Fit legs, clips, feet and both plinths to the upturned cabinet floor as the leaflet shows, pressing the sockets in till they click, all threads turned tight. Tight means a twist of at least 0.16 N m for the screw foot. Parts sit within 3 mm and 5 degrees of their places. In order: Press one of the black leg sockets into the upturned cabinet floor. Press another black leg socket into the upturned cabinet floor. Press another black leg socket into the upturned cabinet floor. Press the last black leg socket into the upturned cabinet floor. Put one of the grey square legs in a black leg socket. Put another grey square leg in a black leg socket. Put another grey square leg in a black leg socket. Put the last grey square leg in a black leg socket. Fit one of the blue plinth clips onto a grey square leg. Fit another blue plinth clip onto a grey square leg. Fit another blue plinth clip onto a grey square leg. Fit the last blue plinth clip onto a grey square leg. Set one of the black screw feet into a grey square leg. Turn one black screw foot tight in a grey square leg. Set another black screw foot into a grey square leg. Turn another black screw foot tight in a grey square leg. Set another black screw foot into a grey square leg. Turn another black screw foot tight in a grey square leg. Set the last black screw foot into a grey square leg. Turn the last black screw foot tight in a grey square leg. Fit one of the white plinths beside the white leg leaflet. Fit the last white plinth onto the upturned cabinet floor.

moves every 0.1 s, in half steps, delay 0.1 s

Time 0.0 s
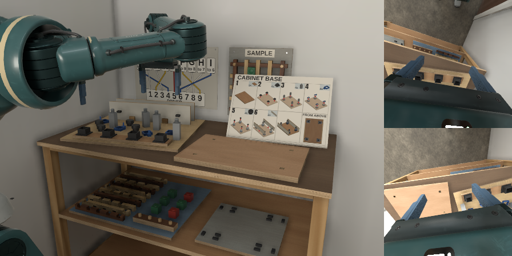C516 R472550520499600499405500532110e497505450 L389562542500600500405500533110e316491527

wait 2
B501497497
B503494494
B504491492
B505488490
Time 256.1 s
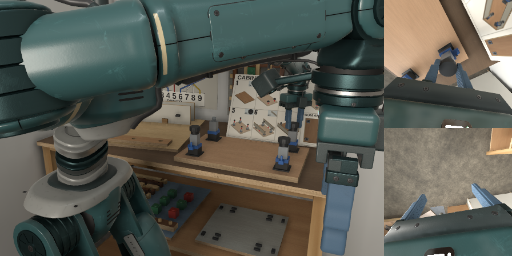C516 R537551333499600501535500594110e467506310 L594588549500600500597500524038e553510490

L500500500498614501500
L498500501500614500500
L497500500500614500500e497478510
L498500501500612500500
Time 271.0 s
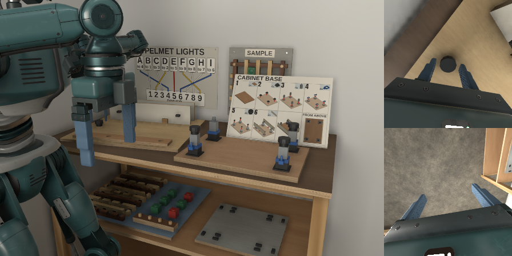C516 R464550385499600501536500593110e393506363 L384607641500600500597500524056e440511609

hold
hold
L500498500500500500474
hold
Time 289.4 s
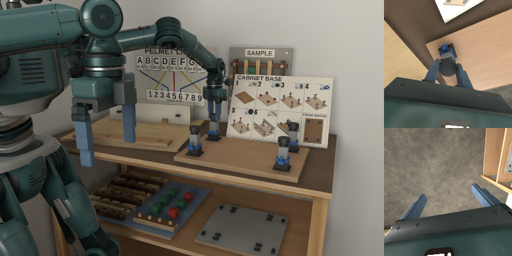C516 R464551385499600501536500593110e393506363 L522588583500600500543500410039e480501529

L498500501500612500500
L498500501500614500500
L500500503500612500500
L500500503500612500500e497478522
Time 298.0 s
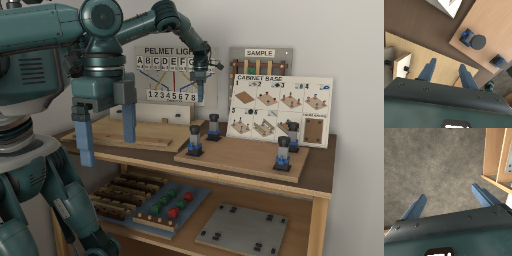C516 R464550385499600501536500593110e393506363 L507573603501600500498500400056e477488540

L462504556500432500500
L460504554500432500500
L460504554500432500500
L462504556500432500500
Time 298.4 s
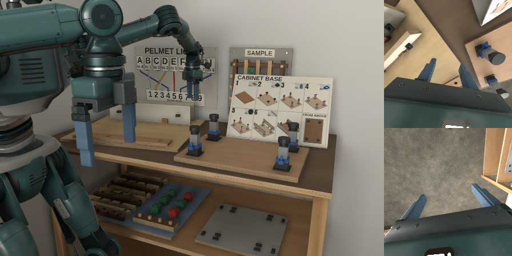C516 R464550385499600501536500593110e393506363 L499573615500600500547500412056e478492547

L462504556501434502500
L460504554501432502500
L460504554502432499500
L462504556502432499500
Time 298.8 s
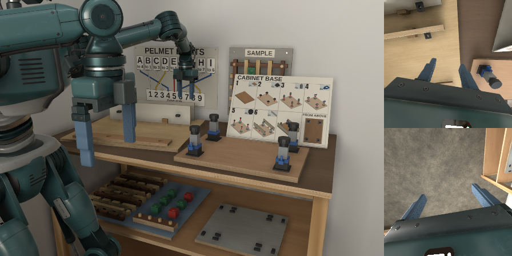C516 R464550385499600501536500593110e393506363 L490574627500600500584500446056e478496555

L462504556500432500500
L462504556500432500500
L460504554500432500500
L460504554501432502500
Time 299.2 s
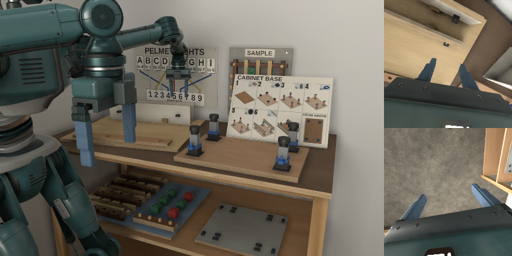C516 R464550385499600501536500593110e393506363 L482575639500600500600500493056e476499565

L460504554501432502500
L460504554502432499500
L460504554502432499500
L460504554500432500500
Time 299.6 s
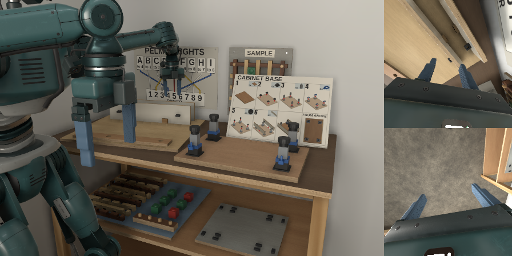C516 R464550385499600501536500593110e393506363 L473576650500600500590500543056e472504576

L463504555500432500500
L462504556500432500500
L460504557501432502500
L457504559503436500500
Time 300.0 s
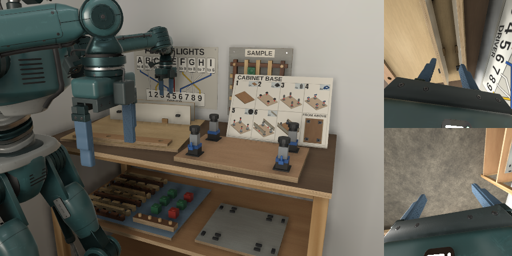C516 R464550385499600501536500593110e393506363 L465577662499600500559500581056e466508587

L456504562502444499500
L460504554502464499500
L471504539500484500500
L487502519
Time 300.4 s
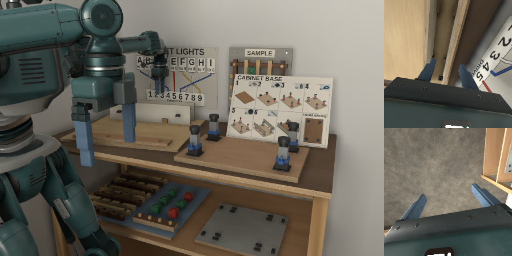C516 R464550385499600501536500593110e393506363 L457578674499600500528500596056e456512599

hold
L500500500502500499500
L500500500
hold
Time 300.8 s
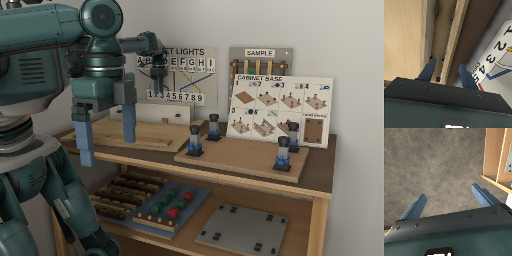C516 R464550385499600501536500593110e393506363 L456578675500600500527500596056e453513601

hold
L484518505500500500474
L467538509500498500500
L463562510
L475574506
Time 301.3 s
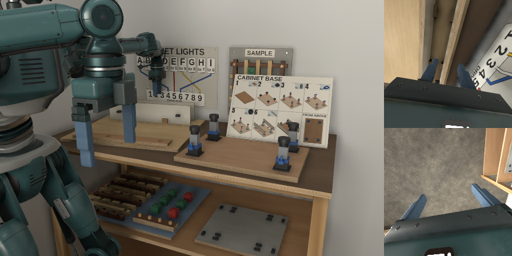C516 R464551385499600501536500593110e393506363 L452582676500600501527500596044e451514602

L485566503
L497546502
L501522502
L500506500
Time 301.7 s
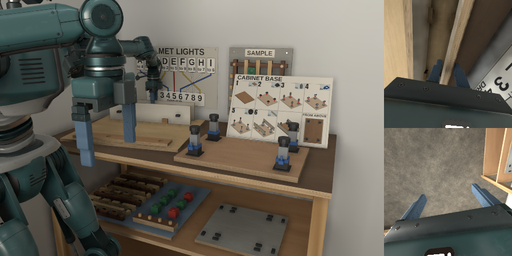C516 R464550385499600501536500593110e393506363 L449595677500600500526500596030e446518606

hold
L502500499500500500477
hold
L500500500
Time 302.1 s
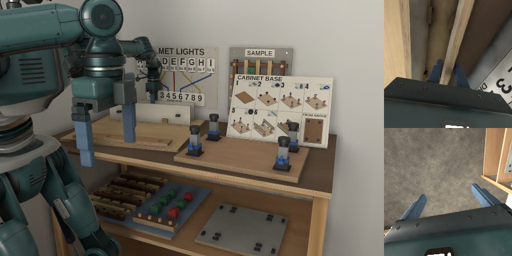C516 R464550385499600501536500593110e393506363 L449596677500600501526500596025e446518606

hold
hold
hold
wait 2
L500478500
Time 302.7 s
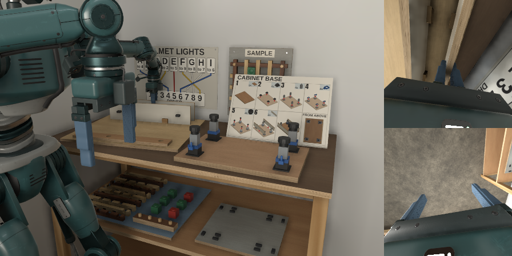C516 R464550385499600501536500593110e393506363 L449596677500600501527500596012e446518606

L500452500
L502420499
L501398494500500500500
L509392476
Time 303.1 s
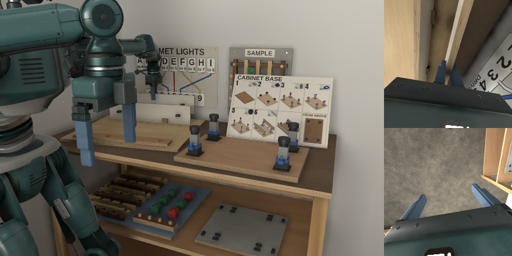C516 R464550385499600500536500593110e393506363 L449584677500600500526500596012e449515604

L520402453498502501500
L534430428500506500500
L544458408500506500500
L551484398500506503500
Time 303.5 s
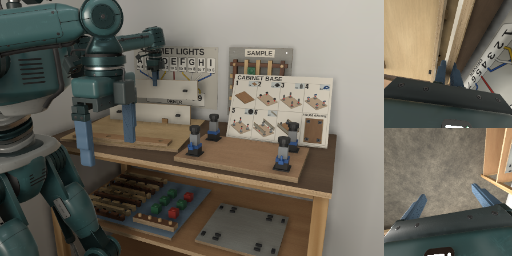C516 R464550385499600500536500593110e393506363 L454566666501600500529499596012e460507593

L554500395500506503500
L558512400498506501500
L565516403498506501500
L572518409498506501500
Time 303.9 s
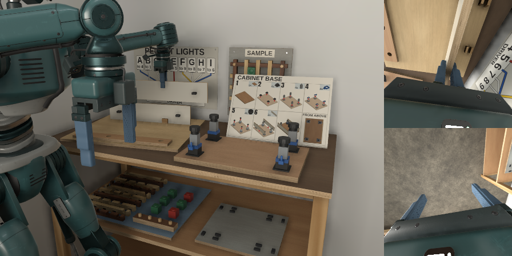C516 R464550385499600500536500593110e393506363 L466566644500600500533499595012e474504572

L580518413498506501500
L585516420498506501500
L589516429500506500500
L596516439500506500500
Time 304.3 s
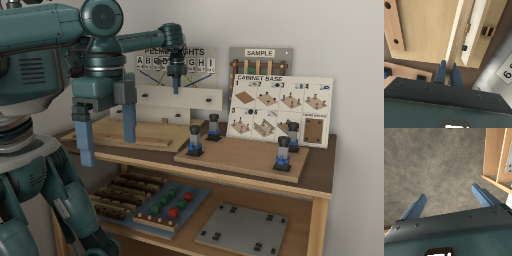C516 R464550385499600500536500593110e393506363 L484570626500600500536500593012e480505554

L601516445499506498500
L606514452499506498500
L608514458500506500500
L607512463500506500500
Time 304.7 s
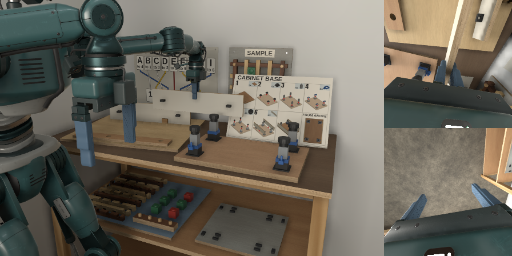C516 R464550385499600500536500593110e393506363 L505574615499600500540500592012e481508545

L602512467499506498500
L584510475
L561506482
L531502492
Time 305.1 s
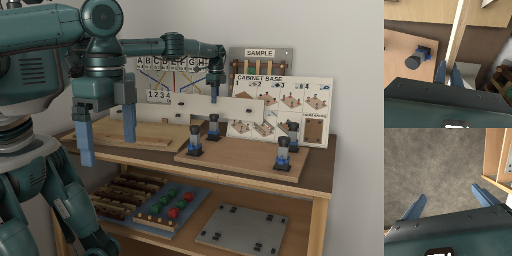C516 R464550385499600501536500593110e393506363 L525577609499600500543501590012e482513548

hold
L500496503
hold
B501500500
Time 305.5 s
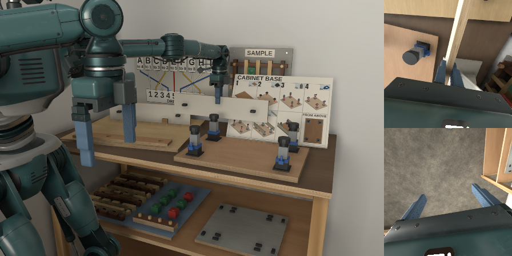C516 R464550385499600501536500593110e393506363 L528577608500600499543500590012e481514550

B507498500
B519495501
B533491501
B545488502
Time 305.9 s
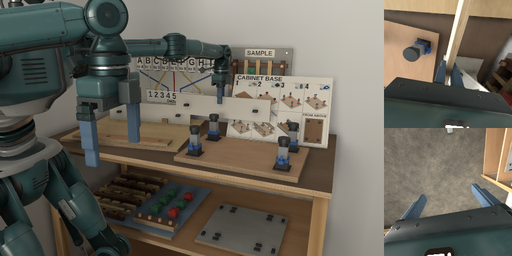C516 R468550382500600500536500593110e396506361 L531577606500600499543501590012e484513548

B553486502
B559485502
B561484502
B558485502
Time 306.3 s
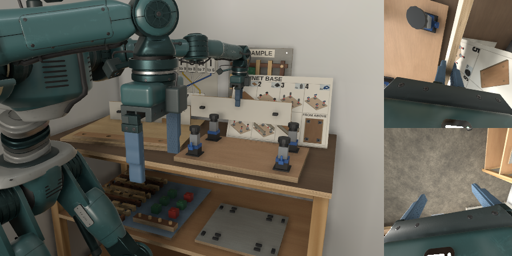C516 R488550368499600500536500593110e415506348 L551577592500600499542500591012e502513535

B553486502
B545488502
B534491502
B521495501
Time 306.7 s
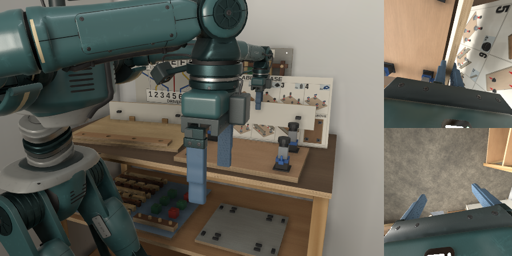C516 R508551356499600501535500594110e435506334 L568577580500600500542500591012e521514522

B508498500
hold
hold
hold
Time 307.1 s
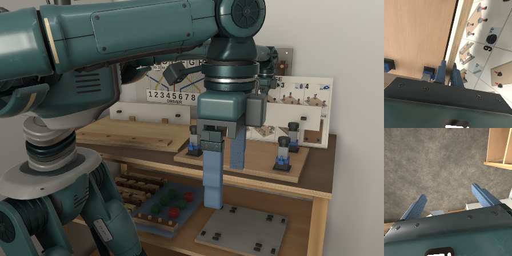C516 R510550354499600501535500594110e440506331 L571577578500600500542500591012e525514519

hold
hold
hold
L500494493
L501490487500502500500
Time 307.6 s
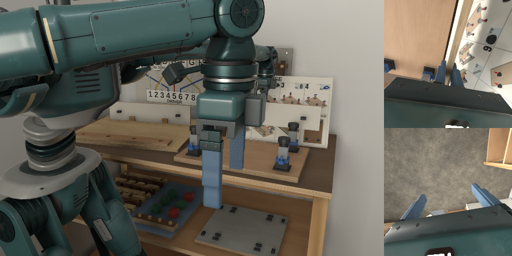C516 R510550354499600500535500594110e439506331 L571577578500600500542500591012e525514519

hold
L500494497
hold
hold
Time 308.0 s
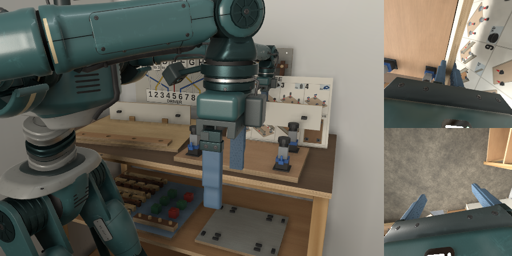C516 R510550354499600501535500594110e440506331 L571576576500600500542500591012e525513517

hold
hold
hold
L486510500
L471524501
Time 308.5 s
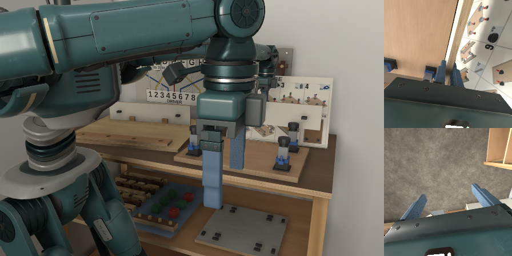C516 R510550354499600500535500594110e440506331 L571576576500600499542500591012e525513517

L466540500
L466548500501500502500
L476548500
L487540502
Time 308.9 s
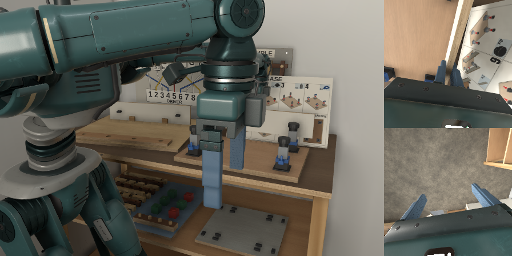C516 R510550354499600500535500594110e440506331 L564585576500600500542500591012e526516514

L494528502
L497516500
L499508498
L500506500
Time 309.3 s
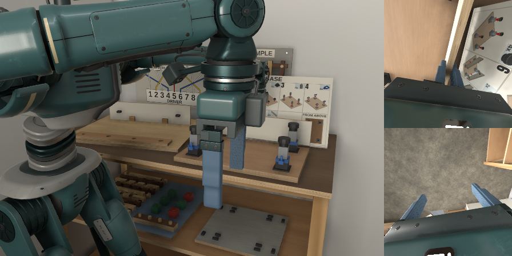C516 R510550354499600500535500594110e440506331 L563591577500600500542500591012e526519514

L500504500
L500504500
hold
hold
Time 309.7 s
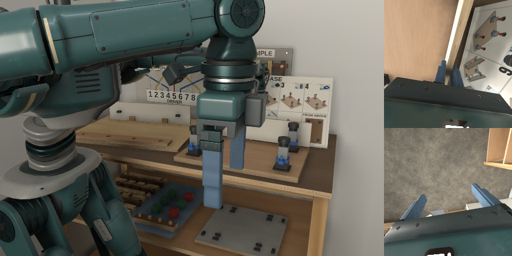C516 R510550354499600500535500594110e440506331 L563593576500600500542500591012e526520514

hold
L500508500
L500518500
L500514500
hold
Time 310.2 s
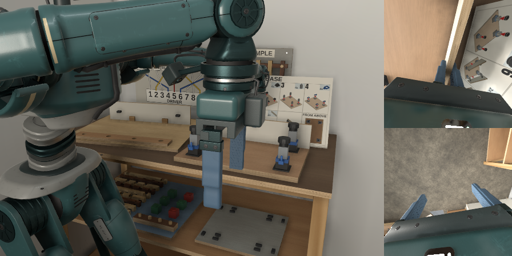C516 R510550354499600501535500594110e440506331 L563594576500600500542500591012e526522514

hold
L500506500500500500518
L500502500
hold
hold
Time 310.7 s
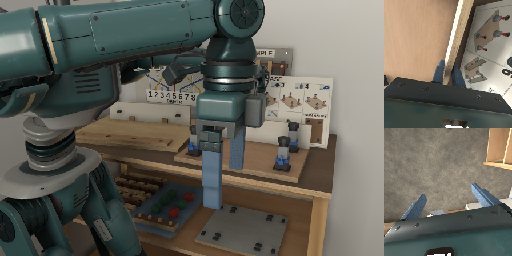C516 R510551354499600501535500594110e440506331 L563595577500600500542500591023e526522514

hold
hold
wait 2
L500474500
L497448502500500500526
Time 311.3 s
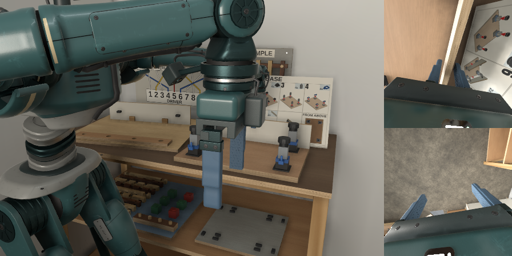C516 R510550354499600501535500594110e440506331 L563595577500600500542500591030e526522514

L484426512
L464420526
L439442549
L415474571
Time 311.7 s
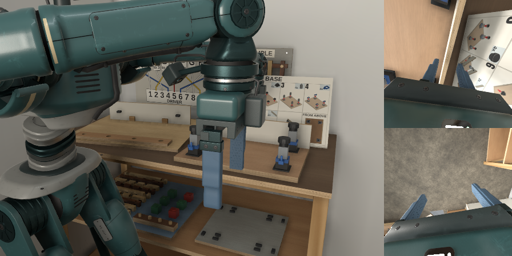C516 R510551354499600501535500594110e440506331 L560581579500600500542500591049e526514513

L405500580
L406512585
L410516584
L414518586
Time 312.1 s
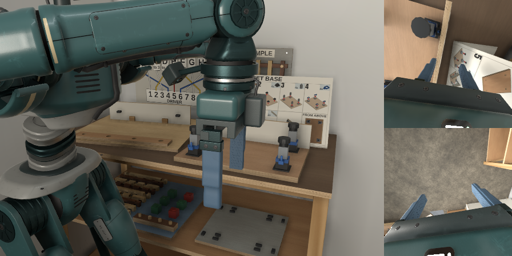C516 R510550354499600501535500594110e440506331 L541579595500600500542500591056e525511523

L418518588
L426516582
L442512564
L461508545
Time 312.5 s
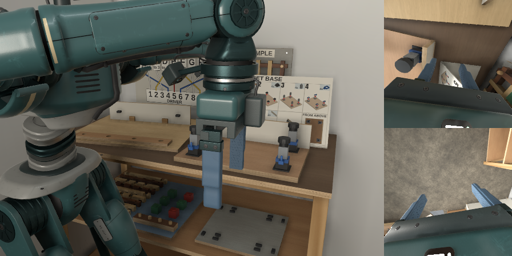C516 R510550354499600501535500594110e440506331 L523582613500600500542500591056e519514540

L482504523
hold
hold
hold
B496500500
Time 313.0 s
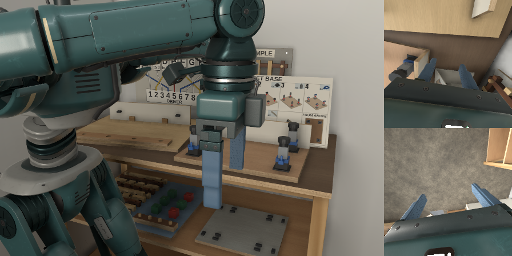C516 R510551354499600501535500594110e440506331 L518583619500600500542500591056e516515546

B486500500
B473501499
B459501499
B449502499
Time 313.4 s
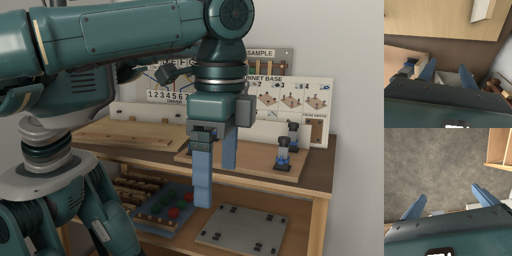C516 R506551355499600501535500594110e434506333 L514583621499600500542500591056e511515548

B441502499
B438502499
B439501499
B445501499
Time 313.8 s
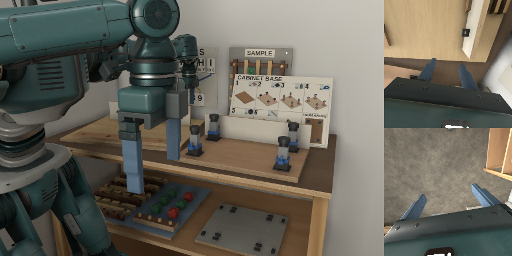C516 R483551365499600501535500594110e412506342 L491583630499600500543500590056e489515557

B452501499
B463501499
B476501499
B490500500
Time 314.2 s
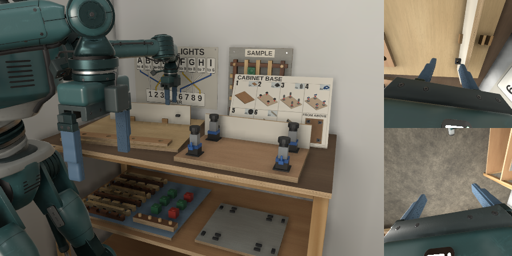C516 R462550372500600500536500593110e392506350 L472583638500600500543500590056e470515564

hold
hold
hold
hold
